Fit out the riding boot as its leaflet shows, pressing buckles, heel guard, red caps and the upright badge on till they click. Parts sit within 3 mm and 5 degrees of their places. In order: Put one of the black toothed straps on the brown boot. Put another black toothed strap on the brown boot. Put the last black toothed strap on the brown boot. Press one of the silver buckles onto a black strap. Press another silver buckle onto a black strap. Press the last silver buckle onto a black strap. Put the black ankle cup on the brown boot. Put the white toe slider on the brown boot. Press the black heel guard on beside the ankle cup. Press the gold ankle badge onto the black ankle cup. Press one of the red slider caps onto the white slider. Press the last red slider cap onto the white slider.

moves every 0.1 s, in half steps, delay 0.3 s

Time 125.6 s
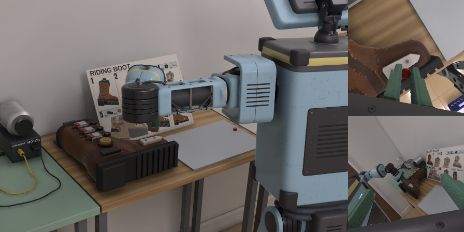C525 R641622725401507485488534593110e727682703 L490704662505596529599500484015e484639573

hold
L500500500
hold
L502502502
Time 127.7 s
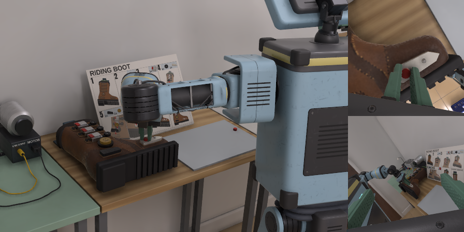C525 R642622725401507485488534593110e727682703 L485712662504596529599501484015e484639573

hold
hold
hold
L500498500500500498510
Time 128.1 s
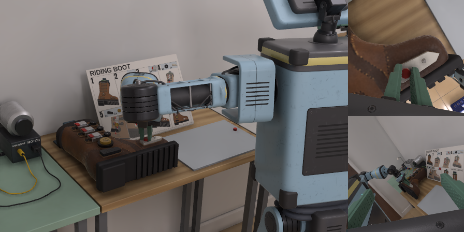C525 R641622726401507485488534593110e727682704 L485712662505596528599500484015e484639573

L500496502500500500506
L500488500500500500500
L502476500
L508468506
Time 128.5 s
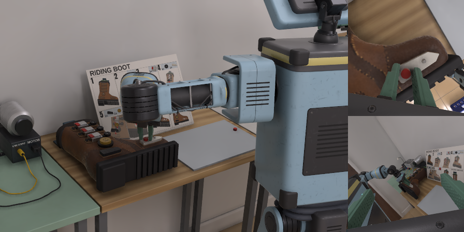C525 R641622726401507485488534593110e727682704 L485711662505596529599500484025e484639573

L517468515
L538476536
L559486557500500500510
L578500574500502500500
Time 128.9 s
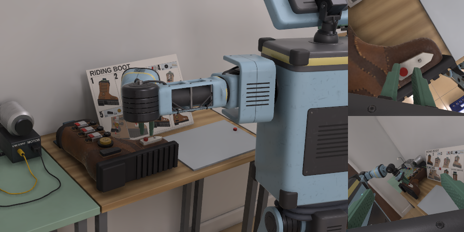C525 R641622725401507485488534593110e727682704 L487705664505596529599500484021e484639573

L589514583502504500500
L591522585
L591526585502502500500
L591528583502504500500e487526641
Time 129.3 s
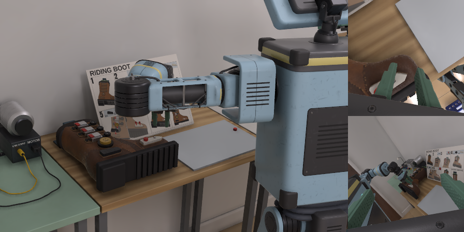C525 R641622726401507485488534593110e727682704 L500704676505596529599500483031e479640585

L593530583504504500500
L591530585504504502500
L591532583
L591532583502502500500
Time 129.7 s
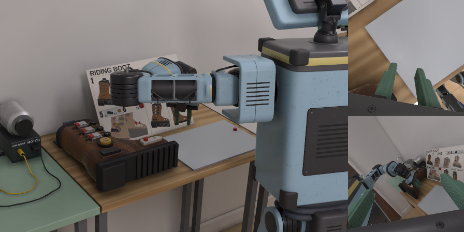C525 R641622726401507485488534593110e727682704 L523711697507595530598499480031e473648621

L591532583504504498500e548528620
L591532583504504500500
L589532583504504500500
L589536583
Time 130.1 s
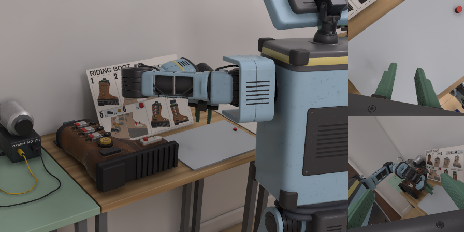C525 R641622726401507485488534593110e727682704 L540717713507595531598500479031e478653643

L586538582502504500500
L578536572502504500500e576522572
L565532561
L546528544502502500500
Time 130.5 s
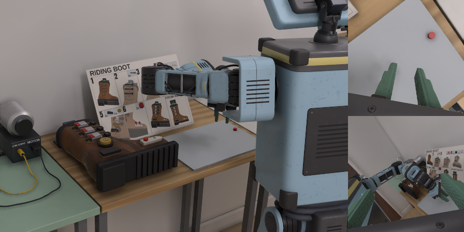C525 R641622726401507485488534593110e727682704 L559725732508594532597500476031e492660666

L530526528
L513514515
hold
hold
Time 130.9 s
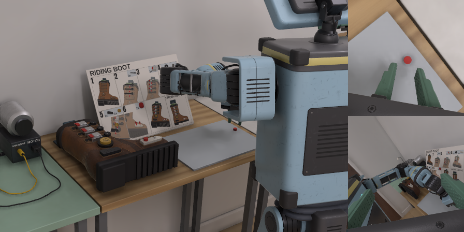C525 R641622726401507485488534593110e727682704 L573732744509594532597500474031e509665680

hold
hold
hold
hold
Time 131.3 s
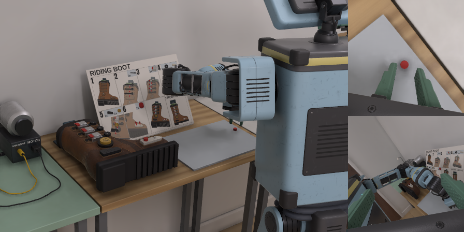C525 R641622726401507485488534593110e727682704 L573733744509594533597500474031e510666681

L498502498
hold
L498500500
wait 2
L500514506
L503526512
L503530512
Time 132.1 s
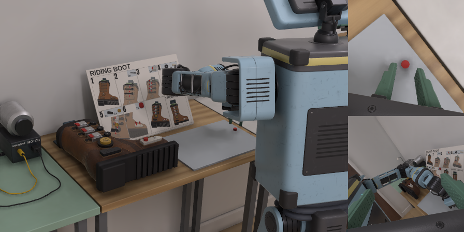C525 R641622726401507485488534593110e727682704 L573733744509594533597500474031e509666680

L503524510
L502518506
L502510504
L500504502
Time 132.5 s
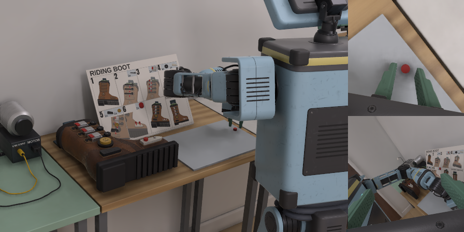C525 R641622726401507485488534593110e727682704 L573737746509594532597500474031e511668681

hold
L500500500502500500469
hold
hold
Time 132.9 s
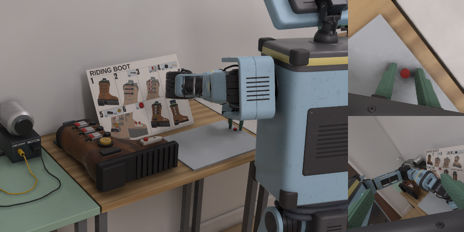C525 R641622726401507485488534593110e727682704 L573740747509594532597500474031e512669681

hold
hold
hold
L500484500
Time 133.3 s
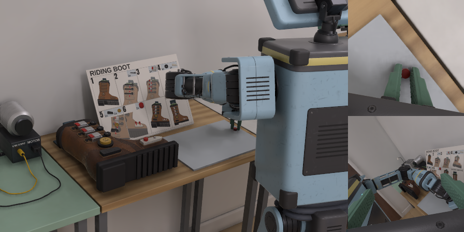C525 R641622726401507485488534593110e727682704 L573740747509594533597500474015e512669681

L496468496
L481458481
L462456462
L443456443498498498500
L428460426498496498500e421468438
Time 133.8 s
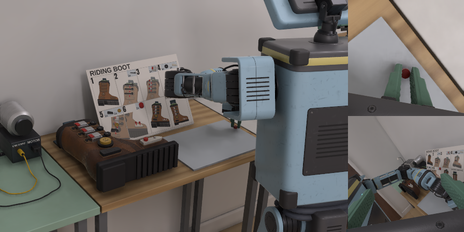C525 R641622726401507485488534593110e727682704 L573736747509594534597500474015e511668681

L422464420e420466426
L422466420498498500500
L422466420498496500500
L420468418
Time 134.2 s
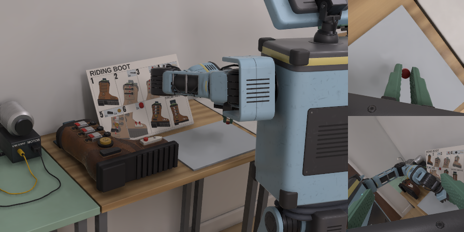C525 R641622726401507485488534593110e727682704 L562727735509594534597499475015e497662671

L420470418498498500500
L420470418498496500500
L420470418
L422470420500498500500
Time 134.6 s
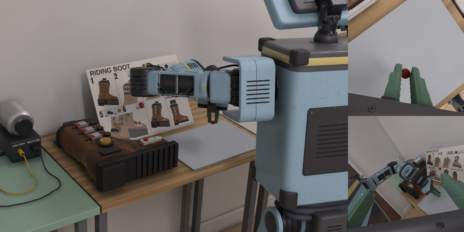C525 R641622726401507485488534593110e727682703 L545719718508594534597499477015e482656652

L422470420500496500500
L422472418498496500500
L420474418
L420476418498498500500
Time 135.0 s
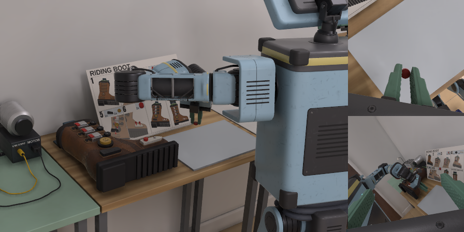C525 R641622726401507485488534593110e727682703 L528713700507594534598500480015e474650625

L420478418500496498500e535476370
L424484418500496498500
L430492428
L441500439498498500500
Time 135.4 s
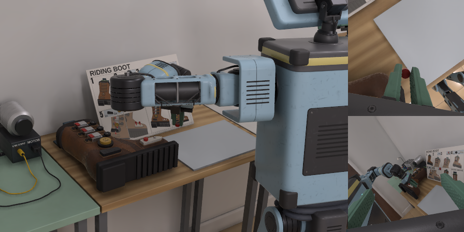C525 R641622726401507485488534593110e727682704 L508706680506594534598500482015e477641588

L458512456
L475520473
L487514489
hold
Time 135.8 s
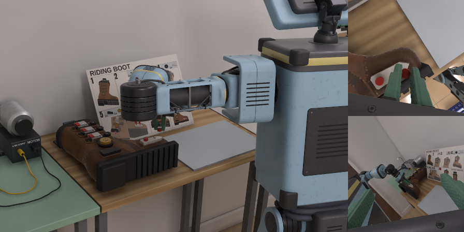C525 R641622725401507485488534593110e727682704 L495704666506594534599499484015e484639573

hold
L500500500
L500502502
L503504516
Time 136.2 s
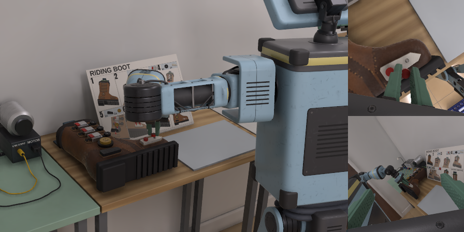C525 R641622726401507485488534593110e727682704 L492707663506594533599500484015e486638570

L505506528
L503508526
L501508516
L500508506
L500510500
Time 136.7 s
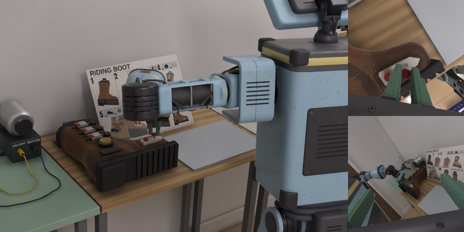C525 R641622726401507485488534593110e727682704 L493708666506594533599499484015e483638575

L500512500e498508502
L500514502
L500518502
L500522502
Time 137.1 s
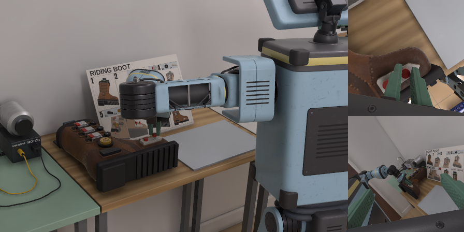C525 R641622726401507485488534593110e727682704 L493710668506594533599500484015e483639576

L498522504
hold
hold
L498522504500500500500
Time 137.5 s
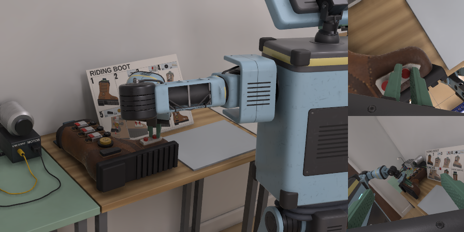C525 R642622725401507485488534593110e727682703 L493711668505594534599500485015e482640576

hold
hold
L500510502
L500498500
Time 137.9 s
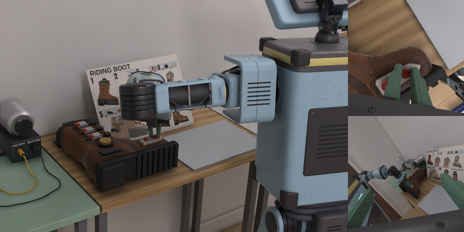C525 R642622725401507485488534593110e727682703 L493711668505594534599500484015e482640576

L500496500
hold
hold
hold
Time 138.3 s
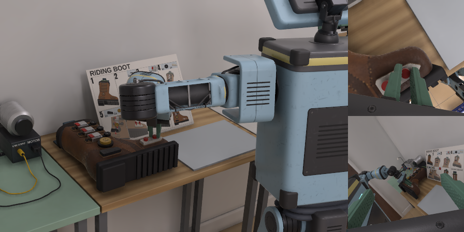C525 R641622726401507485488534593110e727682703 L493711668505594534599500485015e483639576

L500498500500500500510
L500498500500500500506
L500488498
L500474500
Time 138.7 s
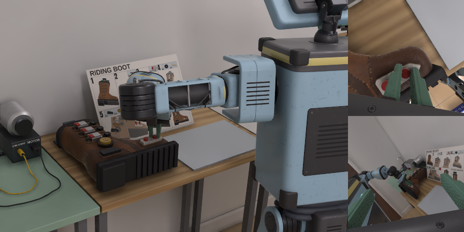C525 R641621726401507485488534593110e727682703 L493711668505594534599500484015e483639576

L496456500500498500500
L490442503500492500540
L482434505500470500540
L474430509498446500540e496506506
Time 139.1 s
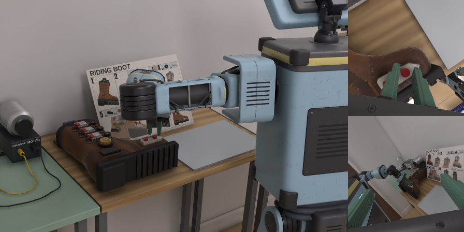C525 R641622726401507485488534593110e727682703 L493708668505594534599500484021e483639575

L467430512500434500540e493508514
L465434514500434500540e487504525
L465444512500440500540e486502529
L469452512500448502532
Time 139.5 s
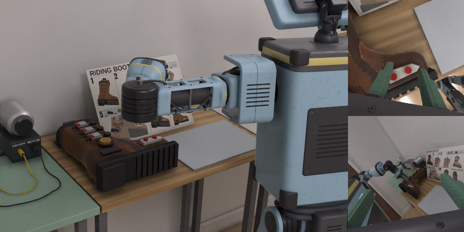C525 R641622726401507485488534593110e727682703 L489694669498594534600500506049e484639574

L474462509500460502500
L482474507500474500500
L490488503500488500500
L496496500
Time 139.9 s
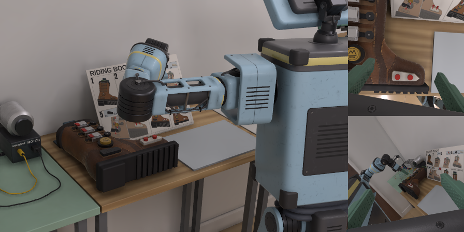C525 R641622726401507485488534593110e727682704 L482681671483594530587500549107e481640580

hold
hold
hold
hold
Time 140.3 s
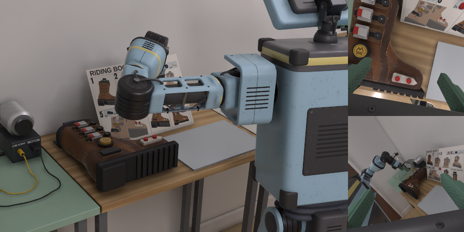C525 R641622726401507485488534593110e727682704 L479678672480594528581500559110e480640582

hold
hold
hold
hold
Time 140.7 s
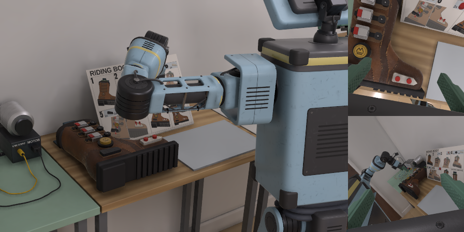C525 R641622726401507485488534593110e727682704 L479678672480594528581500559110e480640582

hold
hold
hold
hold
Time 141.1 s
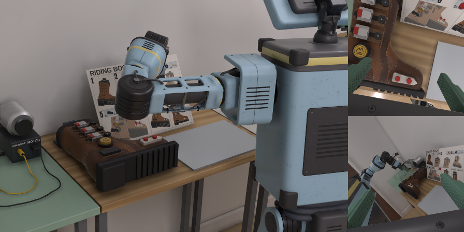C525 R641622726401507485488534593110e727682704 L479678672480594528581500559110e480640582

done
